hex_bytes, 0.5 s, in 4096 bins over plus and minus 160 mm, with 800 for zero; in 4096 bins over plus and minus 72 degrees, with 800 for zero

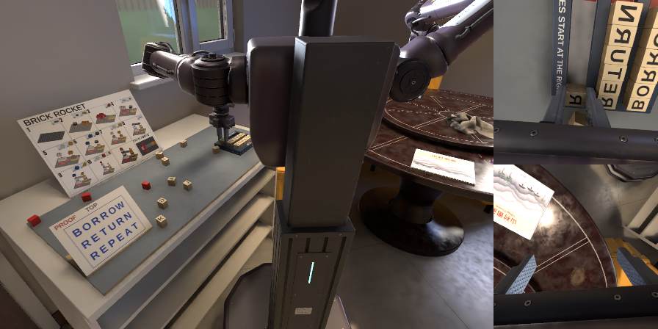R 603 303 967, 0 100 0, -100 0 -3, 110. L -115 535 1063, 0 100 0, 83 0 -56, 25. Base. Camera 582, -1 53 85, 100 1 0

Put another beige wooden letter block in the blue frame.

8008008008008008000008068017C8802804806A32800800800
